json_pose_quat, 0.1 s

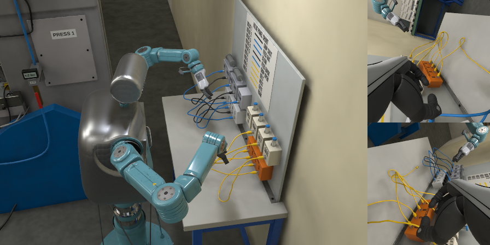R 448 -187 260, 47 0 -88, 0 100 0, 12, tips 17 28 106, 18 66 107, 6 43 74. L 474 255 266, 50 0 -87, 0 100 0, 12, tips 17 -28 106, 17 -66 108, 6 -44 74. Base. Camera 157 -1201 1245, 10 79 -61, 99 -14 -2
{"right": {"position": [0.448, -0.187, 0.260], "rotation": [0.240, 0.000, 0.971, 0.000], "gripper": 0.012, "thumb": [0.017, 0.028, 0.106], "index": [0.018, 0.066, 0.107], "middle": [0.006, 0.043, 0.074]}, "left": {"position": [0.474, 0.255, 0.266], "rotation": [0.257, 0.001, 0.967, 0.000], "gripper": 0.012, "thumb": [0.017, -0.028, 0.106], "index": [0.017, -0.066, 0.108], "middle": [0.006, -0.044, 0.074]}, "base": [0.000, 0.000, 0.000]}

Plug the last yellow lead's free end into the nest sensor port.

{"right": {"thumb": [0.018, 0.028, 0.106]}, "left": {"position": [0.473, 0.255, 0.257], "rotation": [0.261, -0.041, 0.964, 0.015], "thumb": [0.017, -0.027, 0.106], "index": [0.018, -0.066, 0.108]}}
